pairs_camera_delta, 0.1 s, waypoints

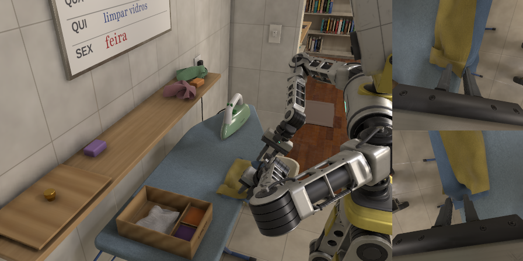R 262 118 1270, -49 78 39, -83 -56 8, 24. L 168 216 1104, -30 48 82, 81 58 -5, 24. Base. Camera 1653, -2 -87 -50

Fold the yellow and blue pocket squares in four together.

R: position x=+0 y=+0 z=+0 rotation rx=+0.0 ry=+0.0 rz=+0.1 grip=+6 | L: position x=+1 y=+0 z=+0 rotation rx=-0.1 ry=-0.3 rz=+0.4 grip=+4
